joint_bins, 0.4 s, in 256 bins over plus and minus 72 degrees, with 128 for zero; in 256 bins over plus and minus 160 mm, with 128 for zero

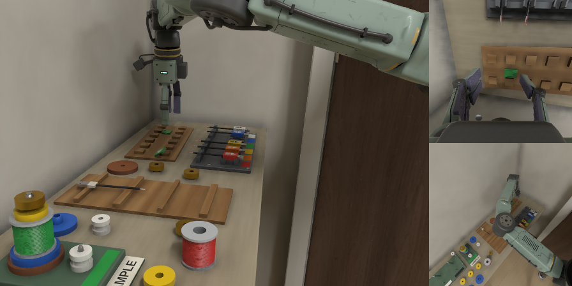R joints -19 106 101 78 69 75 -68, 798 -240 54, 3 -15 -99, -20 97 -15, 77. Torso joints 618. Base. Camera 420 617 276, 27 -91 -30, -96 -29 4

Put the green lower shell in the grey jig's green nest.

133 130 133 123 129 137 128 76 128 128 128 128
